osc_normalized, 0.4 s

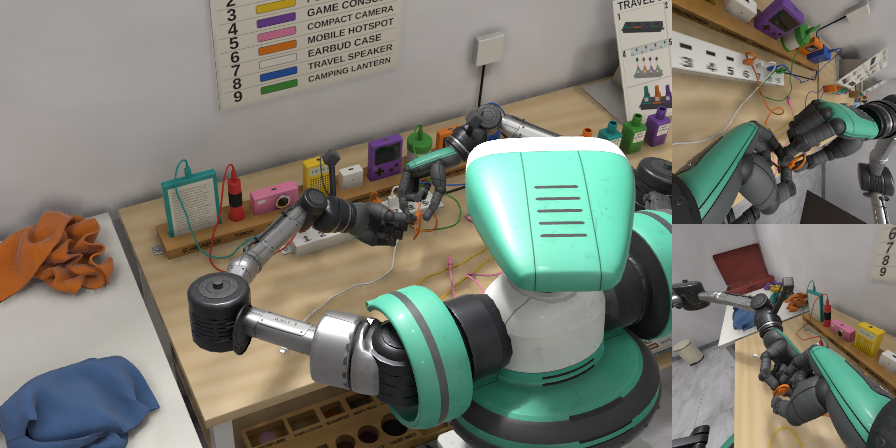R 469 -27 171, -61 44 -66, 61 79 -4, 11, tips 15 28 124, 15 65 125, 6 44 75, -10 40 67, -21 39 59. L 460 -26 156, -57 -82 -1, -56 38 73, 3, tips 18 -32 108, 18 -55 110, 6 -45 63, -10 -43 56, -22 -41 51. Base. Camera -654 649 1324, 67 -31 -67, -41 -91 1

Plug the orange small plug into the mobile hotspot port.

[-0.004, -0.013, -0.007, -0.003, 0.059, -0.111, 0.93, 0.000, 0.035, -0.003, 0.001, -0.038, 0.001, 0.000, 0.000, 0.000, 0.000, 0.000, 0.000, 0.000, 0.000, 0.000, 0.000, 0.000, 0.000, 0.000, 0.000, 0.000, 1.00, 0.000, 0.000, 0.000, 0.000, 0.000, 0.000, 0.000, 0.000, 0.000, 0.000, 0.000, 0.000, 0.000, 0.000, 0.000, 0.000, 0.000, 0.000]
